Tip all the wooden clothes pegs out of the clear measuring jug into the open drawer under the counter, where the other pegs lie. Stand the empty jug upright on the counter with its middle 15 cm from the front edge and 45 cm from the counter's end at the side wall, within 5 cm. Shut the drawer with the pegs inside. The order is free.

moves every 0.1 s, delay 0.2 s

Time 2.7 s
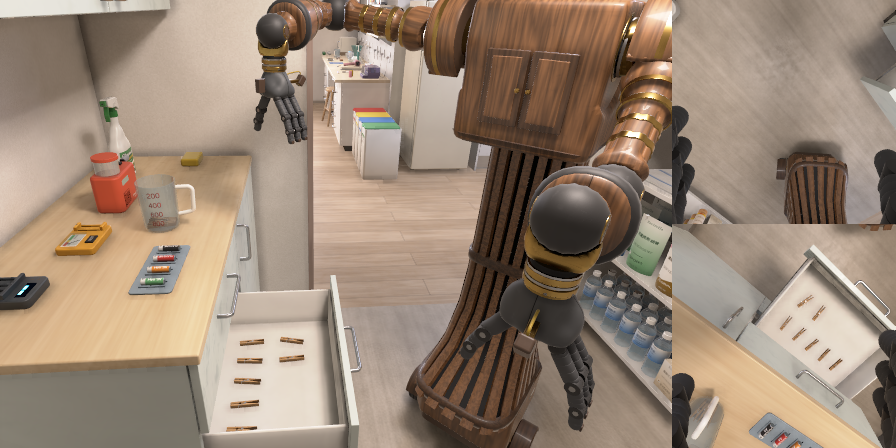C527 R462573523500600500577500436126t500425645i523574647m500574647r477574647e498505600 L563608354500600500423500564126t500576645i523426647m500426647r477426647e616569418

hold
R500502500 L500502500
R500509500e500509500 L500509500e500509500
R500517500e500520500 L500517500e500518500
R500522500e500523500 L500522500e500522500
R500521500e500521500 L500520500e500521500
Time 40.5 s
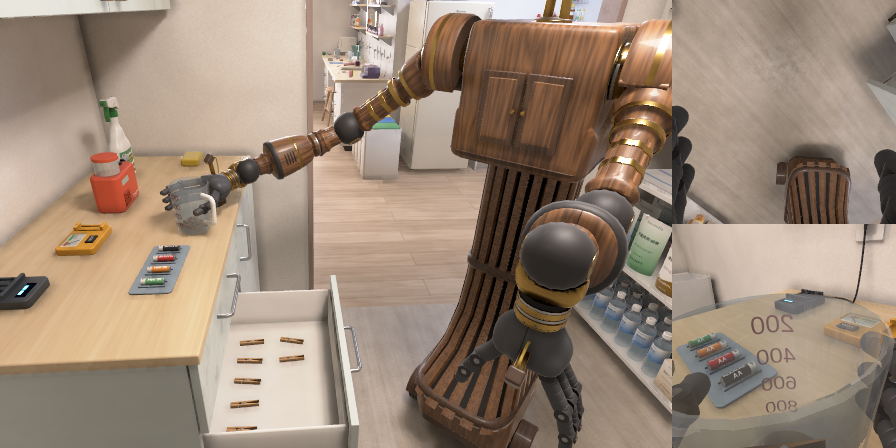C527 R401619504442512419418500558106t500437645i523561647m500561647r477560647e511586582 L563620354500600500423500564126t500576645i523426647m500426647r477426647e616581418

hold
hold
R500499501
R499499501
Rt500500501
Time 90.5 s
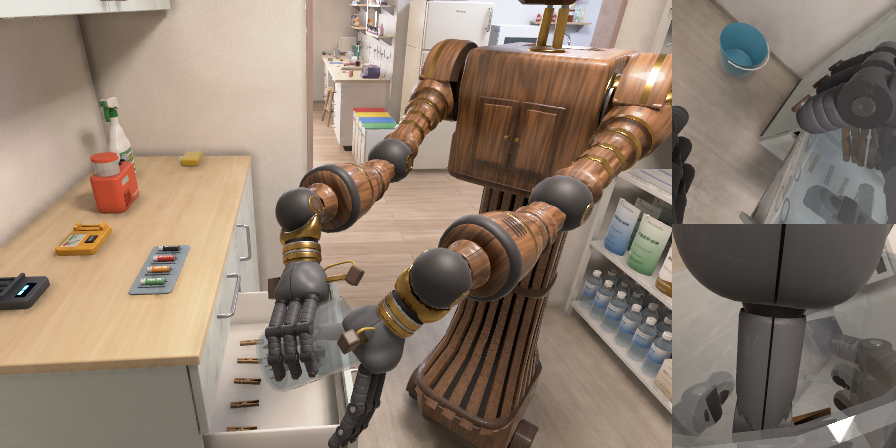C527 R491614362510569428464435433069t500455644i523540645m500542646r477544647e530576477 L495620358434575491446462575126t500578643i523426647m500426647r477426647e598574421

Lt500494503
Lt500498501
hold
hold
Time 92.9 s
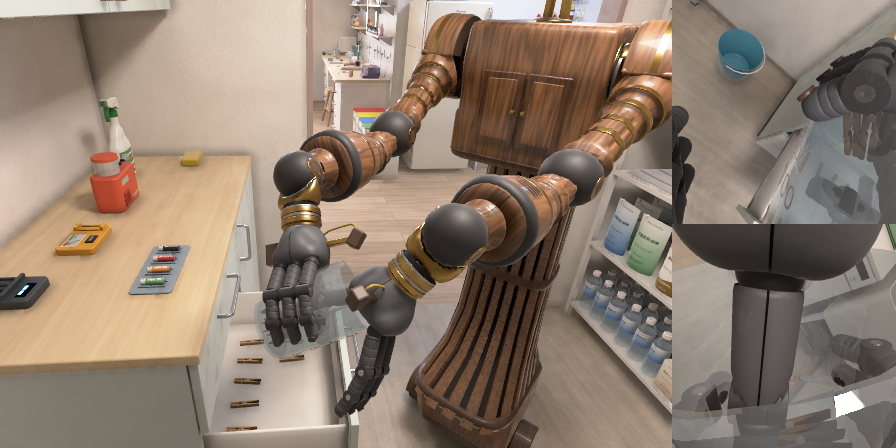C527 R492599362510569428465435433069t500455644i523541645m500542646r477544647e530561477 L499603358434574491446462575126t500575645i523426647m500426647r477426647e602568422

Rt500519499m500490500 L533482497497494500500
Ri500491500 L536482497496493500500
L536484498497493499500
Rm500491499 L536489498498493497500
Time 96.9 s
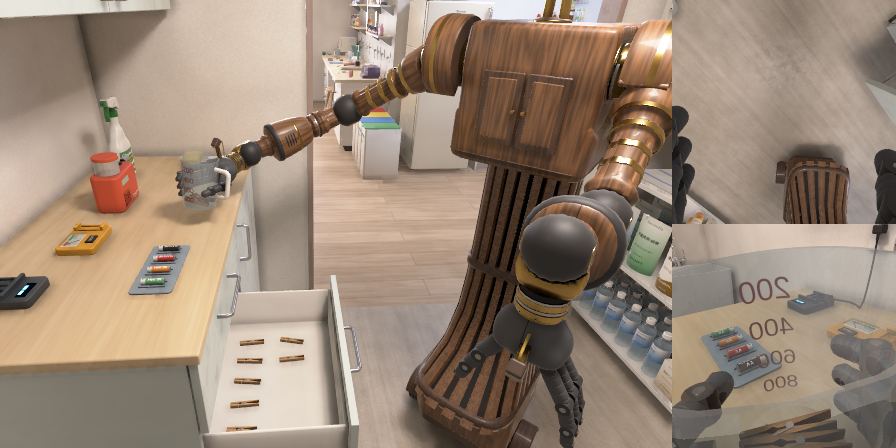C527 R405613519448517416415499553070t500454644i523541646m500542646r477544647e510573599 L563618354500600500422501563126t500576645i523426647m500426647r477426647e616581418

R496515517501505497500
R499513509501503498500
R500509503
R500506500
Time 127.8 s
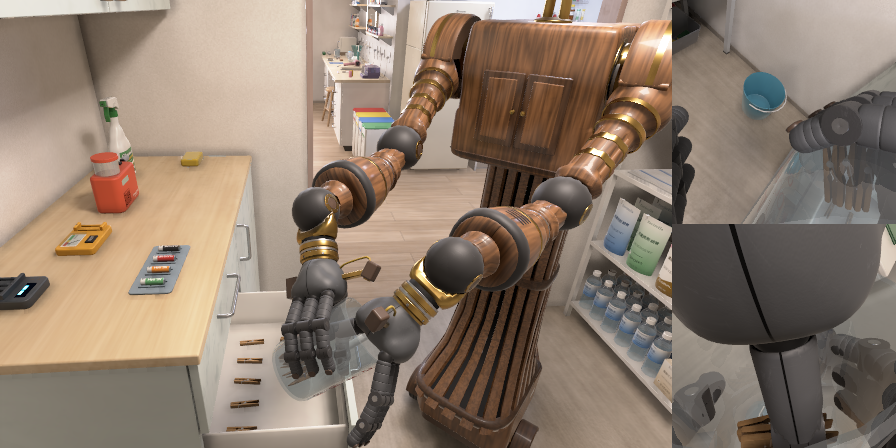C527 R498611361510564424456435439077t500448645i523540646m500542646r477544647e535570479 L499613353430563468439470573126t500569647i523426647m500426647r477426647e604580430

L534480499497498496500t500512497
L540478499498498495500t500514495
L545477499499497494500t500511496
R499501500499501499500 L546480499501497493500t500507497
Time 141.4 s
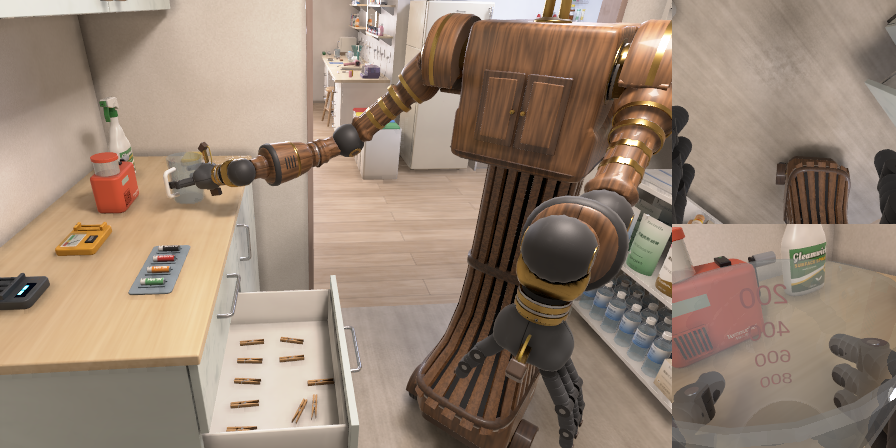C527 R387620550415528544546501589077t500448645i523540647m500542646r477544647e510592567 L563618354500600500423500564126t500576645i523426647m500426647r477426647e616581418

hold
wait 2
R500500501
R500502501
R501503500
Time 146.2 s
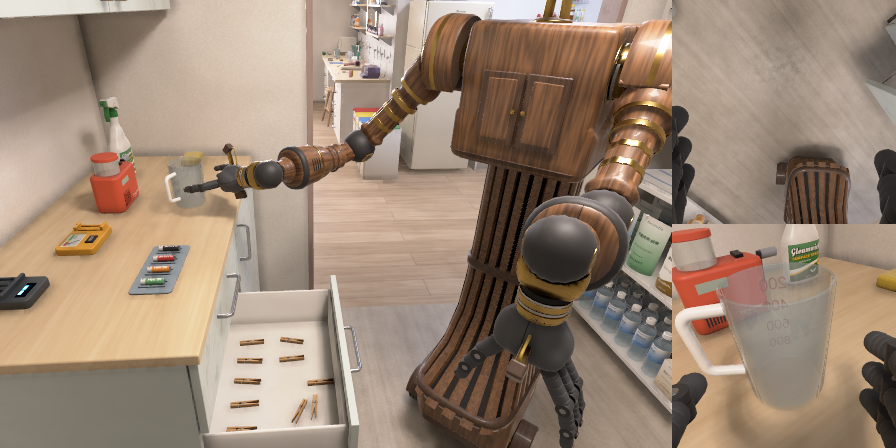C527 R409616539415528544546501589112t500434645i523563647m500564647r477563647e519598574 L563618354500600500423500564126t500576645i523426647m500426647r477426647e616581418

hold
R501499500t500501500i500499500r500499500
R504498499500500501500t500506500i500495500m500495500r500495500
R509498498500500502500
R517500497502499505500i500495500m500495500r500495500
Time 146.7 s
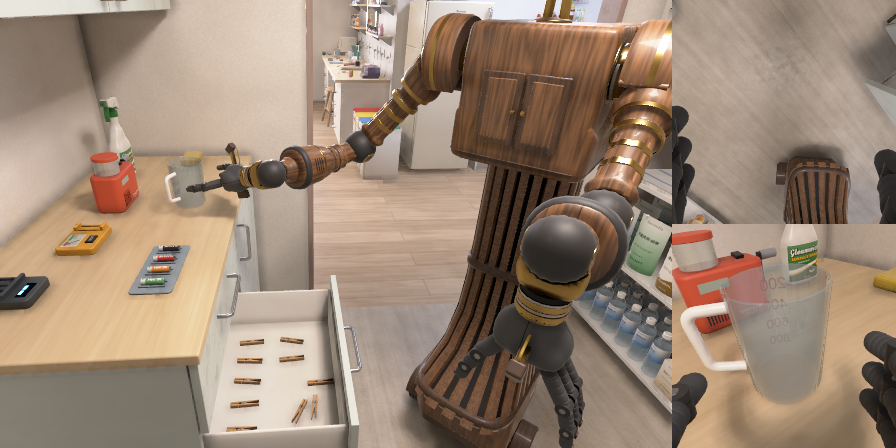C527 R409616539415528544546501589112t500435645i523563647m500564647r477563647e520598574 L562618354500600500423500564126t500576645i523426647m500426647r477426647e616581418

R524503496503497507500i500495500m500495500r500495500
R533506494503495509500t500502500i500495500m500495500r500495500
R540509494504493510500t500502500i500495500m500495500r500495500
R543515495505491509500t500503500i500494500m500495500r500495500
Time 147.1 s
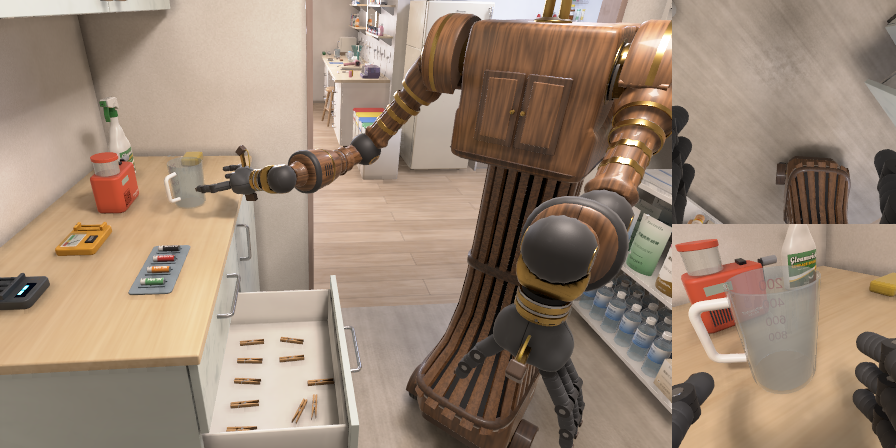C527 R416616537412522543544502590101t500440645i523558646m500558647r477558646e525601576 L562618354500600500423500564126t500576645i523426647m500426647r477426647e616581418

R544519495506489507500t500503500i500494500m500495500r500495500
R545522496507488504500t500504500i500494500m500495500r500495500
R546525497507488503500t500504500i500494500m500495500r500495500
R546527497507488501500t500505500i500494500m500495500r500494500
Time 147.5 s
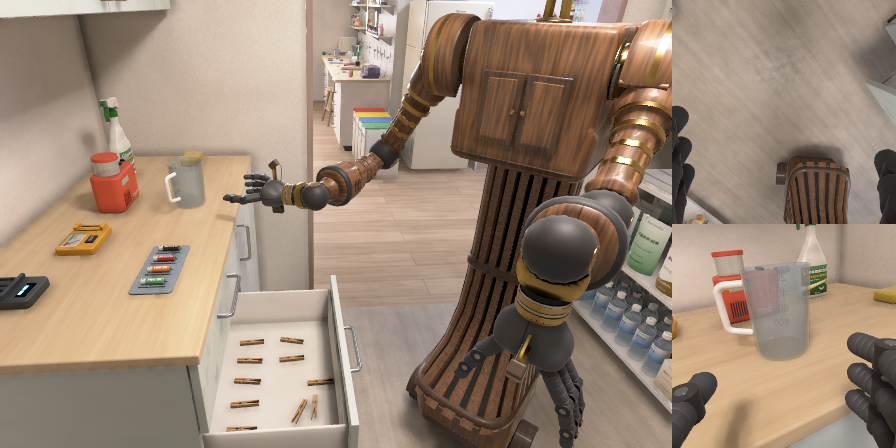C527 R435622534405507531531500595092t500442645i523551646m500552647r477552646e542607584 L563618354500600500423500564126t500576645i523426647m500426647r477426647e616581418

R546527497507487499500t500505500i500495500m500495500r500495500
R547528498508487498500t500505500i500495500m500495500r500495500
R547530499508487497500t500505500i500495500m500495500r500495500
R546531499508487496500t500505500i500495500m500495500r500495500
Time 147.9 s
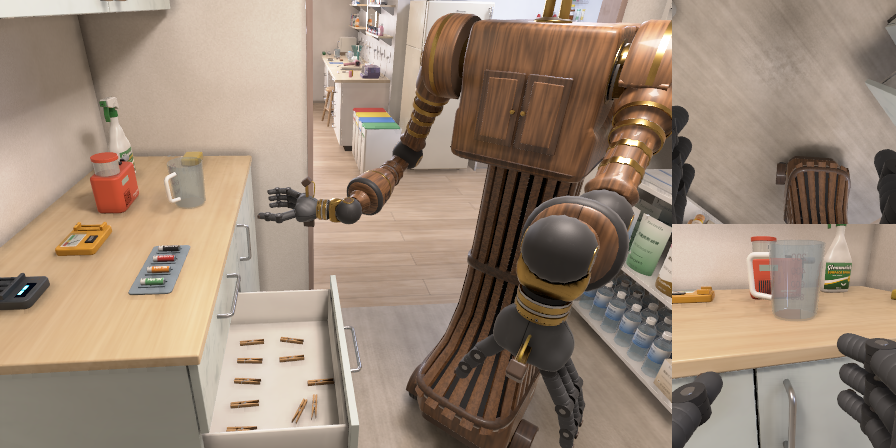C527 R458635532401504511510488599081t500447645i523544646m500546647r477545646e567608593 L563618354500600500423500564126t500576645i523426647m500426647r477426647e616581418

R546532499508488495500t500505500i500495500m500495500r500495500
R546533500508488493500t500505500i500495500m500495500r500495500
R546534500508488492500t500505500i500495500m500495500r500495500
R545535500507489491500t500505500i500495500m500495500r500495500
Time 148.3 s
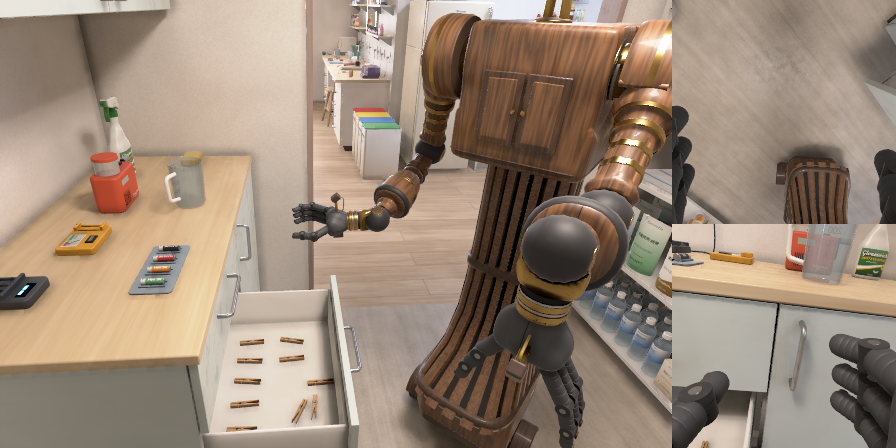C527 R479649531401511493491476597071t500452645i523539646m500541647r477540646e586605597 L563618354500600500423500564126t500576645i523426647m500426647r477426647e616581418

R545536500507490490500t500505500i500495500m500495500r500495500
R543537498507490490500t500505500i500495500m500495500r500495500
R541539497506491490500t500505500i500495500m500495500r500495500
R538541494504493489500t500505500i500495500m500495500r500495500
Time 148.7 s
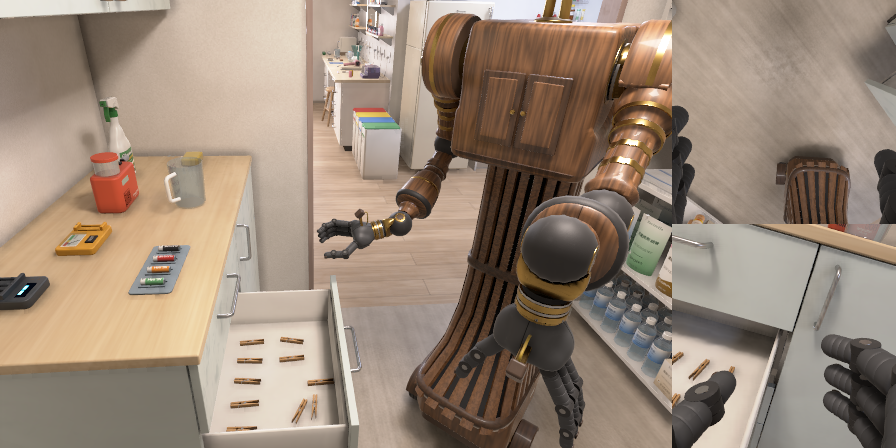C527 R497663531405524481474469591062t500457645i523534646m500536647r477535646e597601598 L563618354500600500423500564126t500576645i523426647m500426647r477426647e616581418

R535542490503494489500t500505500i500495500m500495500r500495500
R527541484502495490500t500505500i500495500m500495500r500495500
R519539480501497490500t500505500i500495500m500495500r500495500
R511533478500499492500t500505500i500495500m500495500r500495500
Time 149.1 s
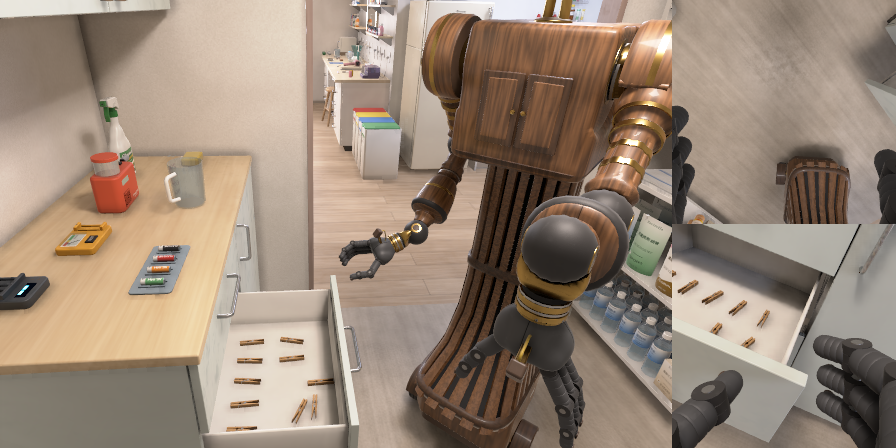C527 R515682528413540473459467585051t500462645i523529646m500531647r477530646e606601593 L563618354500600499423500564126t500576645i523426647m500426647r477426647e616581418

R504526479499500494500t500505500i500495500m500495500r500495500
R500517484498500496500t500505500i500495500m500495500r500495500
R498509489t500505500i500495500m500495500r500495500
Rt500505500i500495500m500495500r500495500
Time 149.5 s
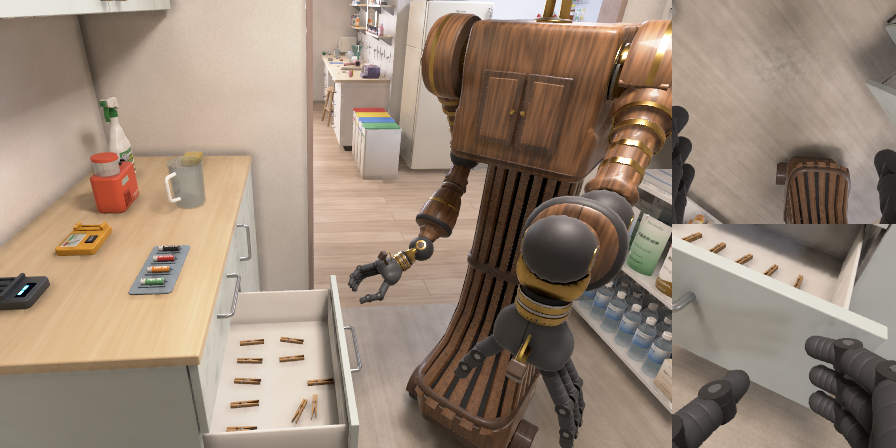C527 R520698518419550471453473584039t500467645i523522646m500524647r477523646e604607581 L563618354500600500423500564126t500576645i523426647m500426647r477426647e616581418

R500501499500501499500t500505500i500495500m500495500r500495500
R500500500t500505500i500495500m500495500r500495500
Rt500505500i500495500m500495500r500495500
Rt500505500i500495500m500495500r500495500
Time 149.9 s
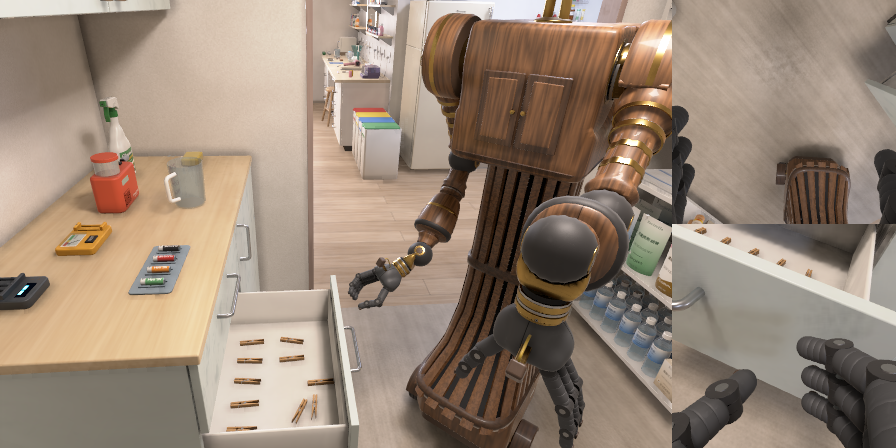C527 R520700516419551471453474585030t500472645i523517646m500519647r477519646e604608579 L563618354500600500423500564126t500576645i523426647m500426647r477426647e616581418

Rt500505500i500495500m500495500r500495500
Rt500505500i500495500m500495500r500495500
Rt500505500i500495500m500495500r500495500
Rt500505500i500495500m500495500r500495500
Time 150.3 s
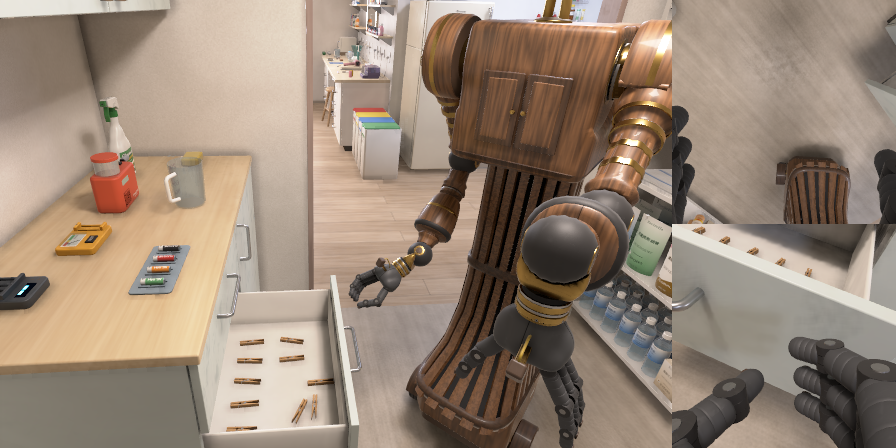C527 R520700516419551471453475585019t500477645i523512647m500514647r477513647e604608579 L563618354500600500423500564126t500576645i523426647m500426647r477426647e616581418

R496501501500499500500t500505500i500495500m500495500r500495500
R492501502t500505500m500495500r500495500
R488501501t500505500m500495500
R484500499t500505500m500497500
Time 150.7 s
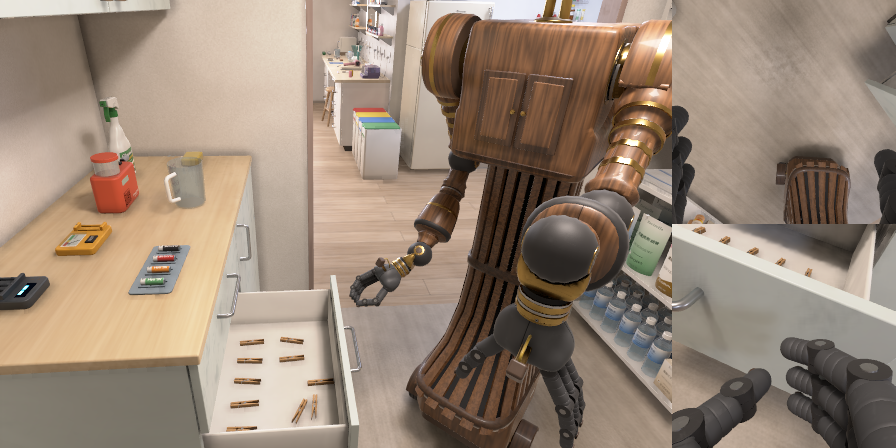C527 R519700516419551470453475584009t500482645i523506647m500509647r477508647e603608580 L563618354500600500423500564126t500576645i523426647m500426647r477426647e616581418

R480500498t500505500
R478500498t500505500
R477499498t500505500
R475499497500501501500t500505500
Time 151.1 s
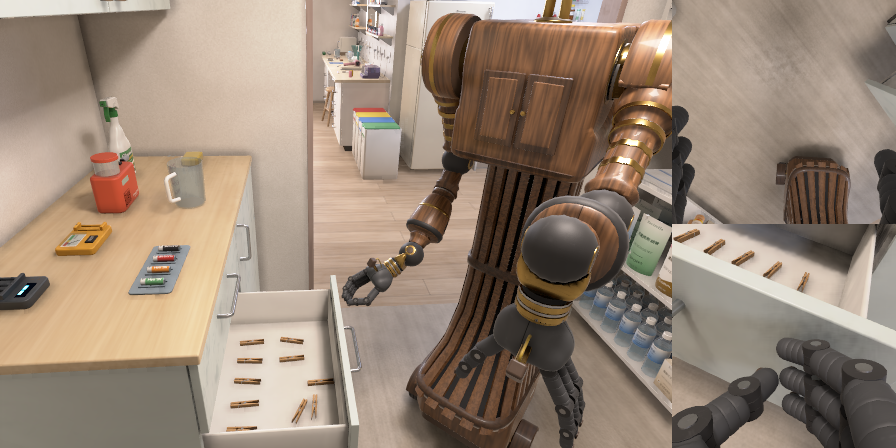C527 R511700515420551470453475584000t500488645i523504646m500504647r477504647e596610580 L563618354500600500423500564126t500576645i523426647m500426647r477426647e616581418

R470499495t500502499m500498499r500499500
R466499494500501500500t500503498i500505503m500497499r500498499
R463499494500502500500t500503498
R460499494500503501500
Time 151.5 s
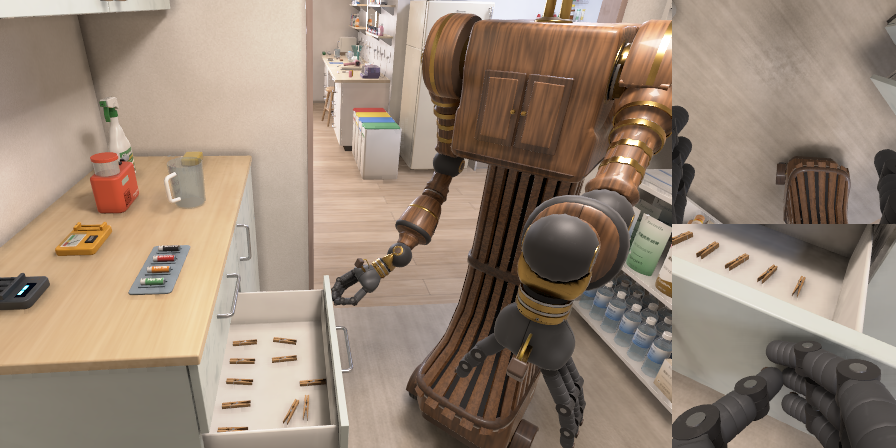C527 R502700515419551471453474585000t500491645i523498643m500506647r477504647e590612579 L563618354500600499423500564126t500576645i523426647m500426647r477426647e616581418

R458500494i500505503
R457500494500502500500
R457499494500503500500
R456499494500503501500
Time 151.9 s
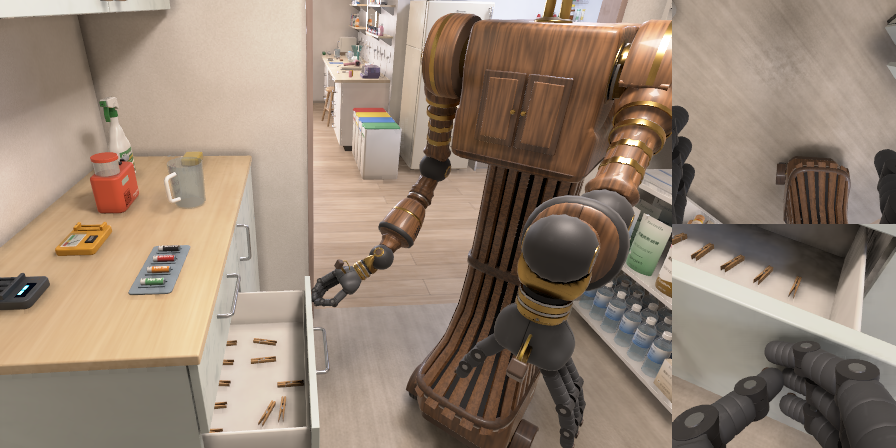C527 R487700513418550473456474586000t500491645i523497643m500506647r477503646e579615576 L563618354500600499423500564126t500576645i523426647m500426647r477426647e616581418

R456499494500503501500
R457499494500503500500
R458499495500503500500
R458499495499502501500
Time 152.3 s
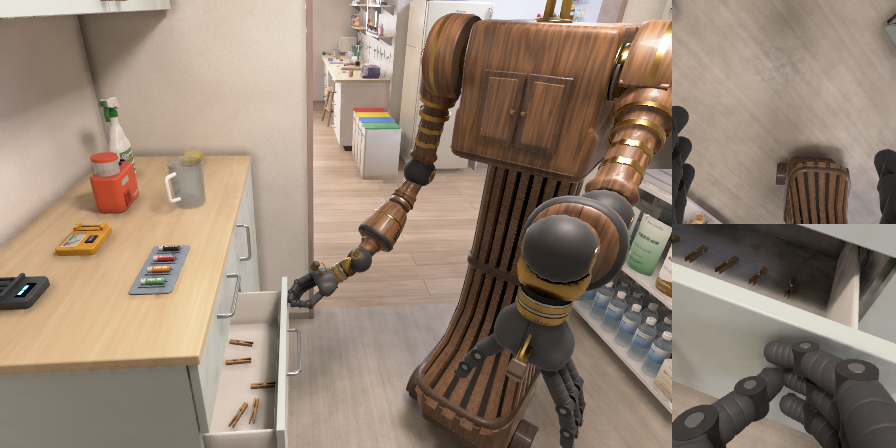C527 R469700512416549476460474588000t500491645i523496642m500506647r477502646e565616570 L563618354500600499423500564126t500576645i523426647m500426647r477426647e616581418

R459499495499502501500
R462499495500503501500
R468498496
R475498497500502500500
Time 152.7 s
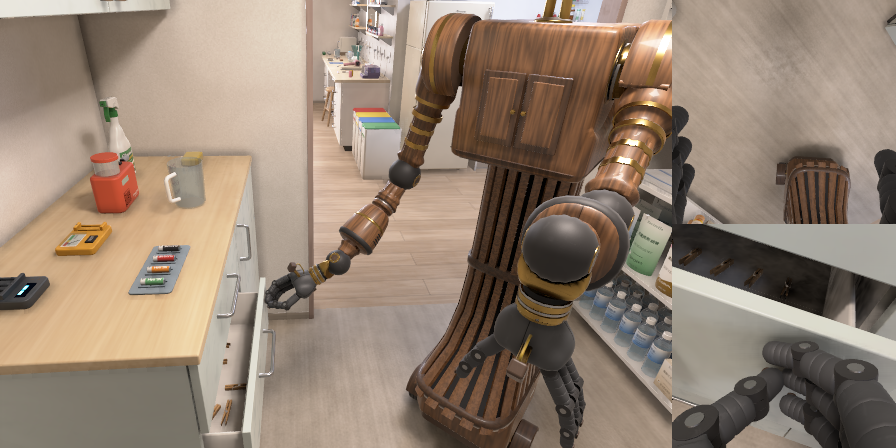C527 R452700510415548478463474589000t500491645i523495642m500506647r477502646e552616562 L563618354500600499423500564126t500576645i523426647m500426647r477426647e616581418

R482498497
R488498498
R493498498
hold
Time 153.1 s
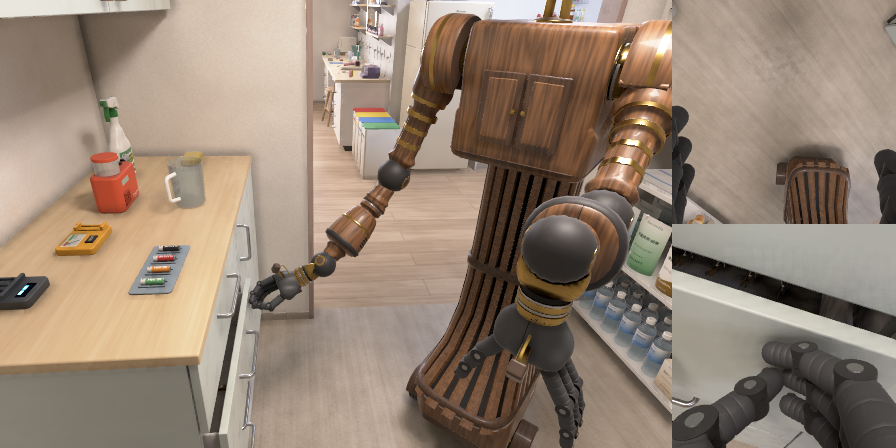C527 R442700509414547481465474590000t500491645i523495642m500506647r477502646e544614555 L563618354500600500423500564126t500576645i523426647m500426647r477426647e616581418

hold
R496498498
R494498498
R492498498
R490498498
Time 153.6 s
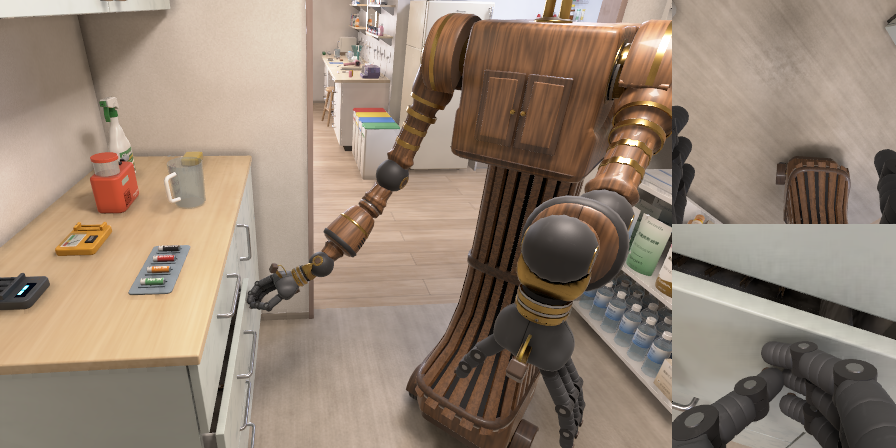C527 R441700509414548481465474590000t500491645i523495642m500506647r477502646e543614554 L563618354500600500423500564126t500576645i523426647m500426647r477426647e616581418

R490498498
R491498498
R491498498
R491498498
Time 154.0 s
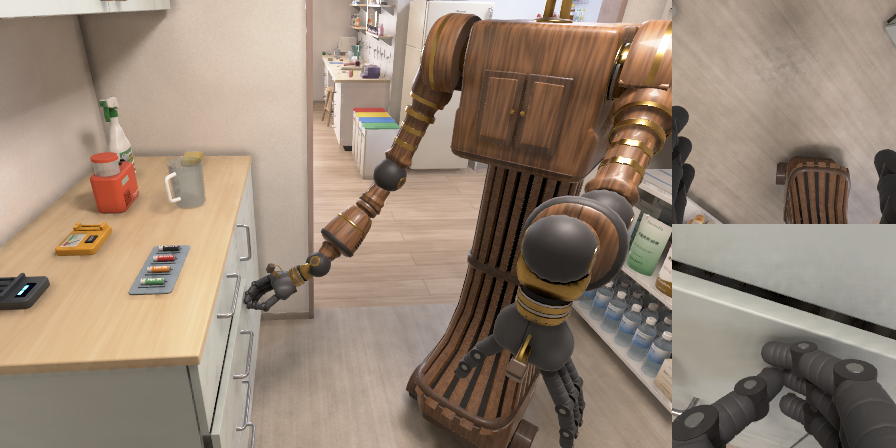C527 R439700509414548481465474590000t500491645i523495642m500506647r477502646e541613553 L563618354500600500423500564126t500576645i523426647m500426647r477426647e616581418

R491498498
R491498498
R491498498
R491498498
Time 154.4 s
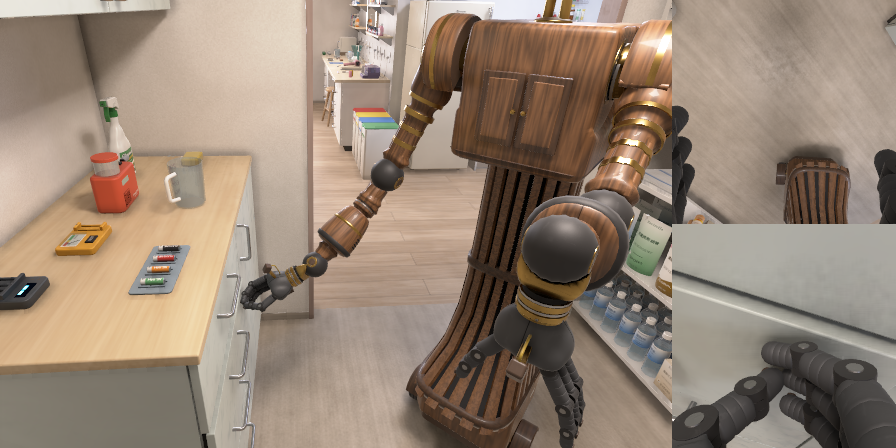C527 R436700508414547481465474590000t500491645i523495642m500506647r477502646e538612550 L563618354500600499423500564126t500576645i523426647m500426647r477426647e616581418

R491498498
R491498498
R490498498
R500499499
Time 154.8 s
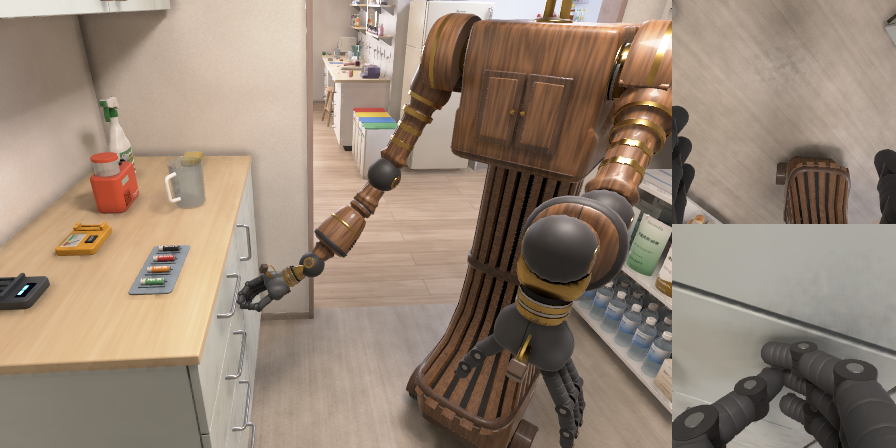C527 R434700508414547481465474590000t500491645i523494641m500505647r477502646e536612549 L563618354500600499423500564126t500576645i523426647m500426647r477426647e616581418

Rm500498499
hold
hold
hold
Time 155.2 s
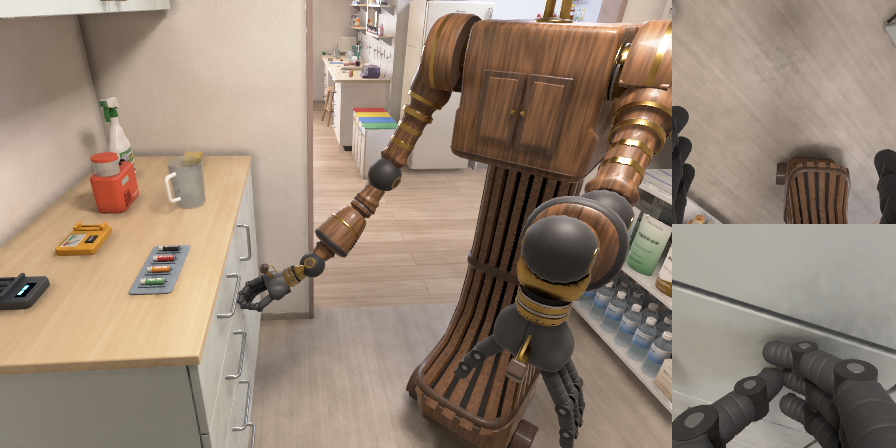C527 R434700508414547481465474590000t500491645i523495642m500505647r477502646e537612549 L563618354500600500423500564126t500576645i523426647m500426647r477426647e616581418

hold
R505498499t500501499i500509504m500499499r500502500
R513497500t500489501i500519505m500511501r500514502
R526497502t500478501i500529504m500525501r500525502
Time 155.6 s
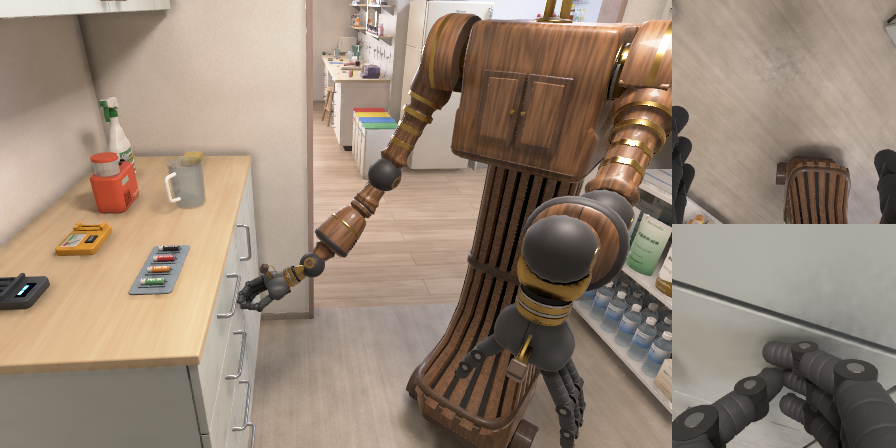C527 R434700508414547481465474590000t500491645i523496642m500505647r477502646e537612549 L563618354500600500423500564126t500576645i523426647m500426647r477426647e616581418

R537496503t500472501i500530502m500530500r500530501
R542495504t500477500i500522500r500521500
R540495503t500485499i500516499m500514499r500516499
R530497502i500509499m500506499r500508499
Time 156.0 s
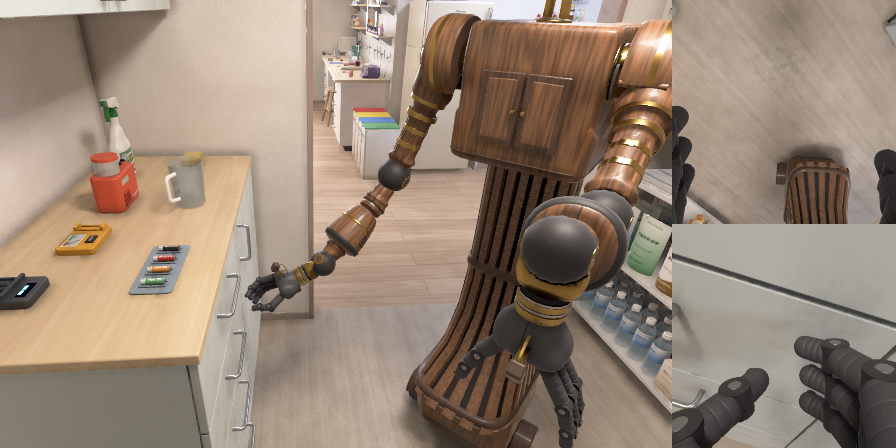C527 R447699509414548481466474590039t500472646i523526648m500528648r477526648e551616561 L563618354500600500423500564126t500576645i523426647m500426647r477426647e616581418

R519498501
R508498501
hold
hold
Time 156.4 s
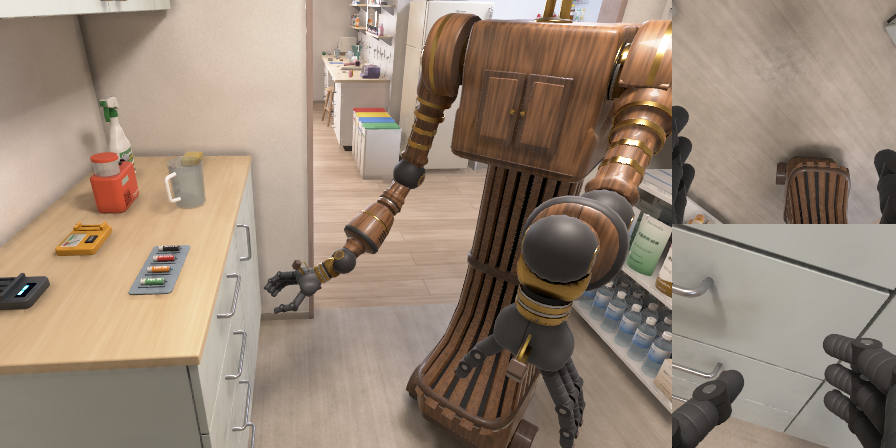C527 R459698510414548481466474590059t500461645i523537647m500537647r477537647e559617566 L563618354500600500423500564126t500576645i523426647m500426647r477426647e616581418

R500500500
hold
hold
hold
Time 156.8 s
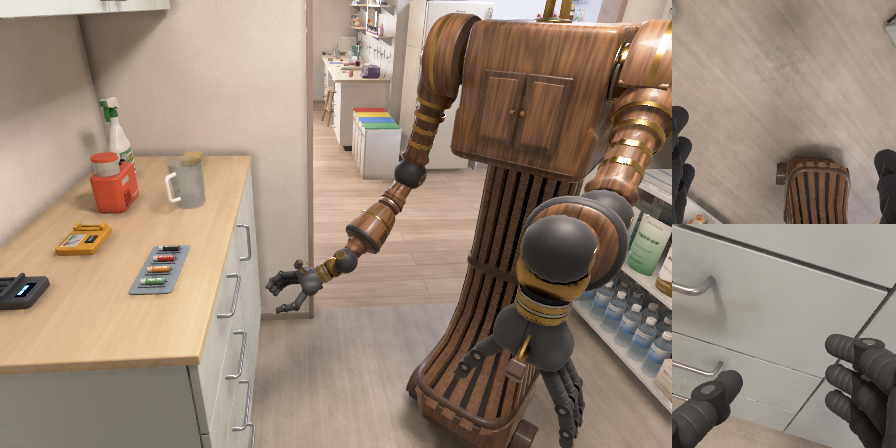C527 R459698510414547481466474590059t500461645i523537647m500538647r477537647e559617566 L563618354500600500423500564126t500576645i523426647m500426647r477426647e616581418

hold
hold
hold
hold
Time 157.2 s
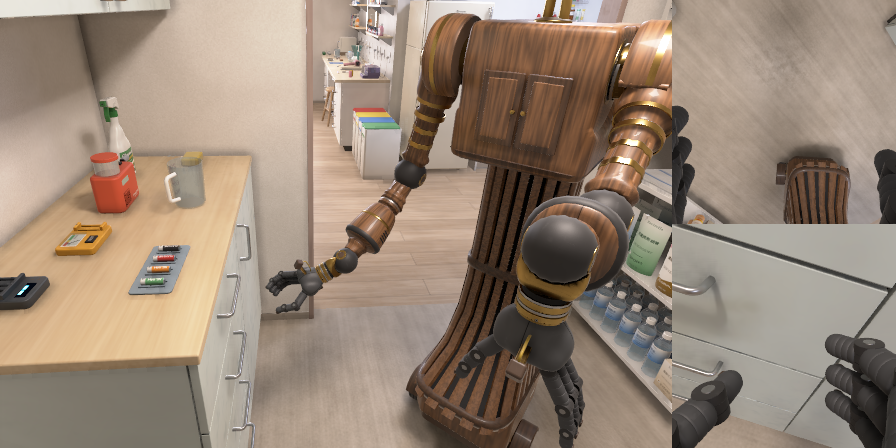C527 R459698510414547481466474590059t500461645i523537647m500538647r477537647e559617566 L563618354500600500423500564126t500576645i523426647m500426647r477426647e616581418

done
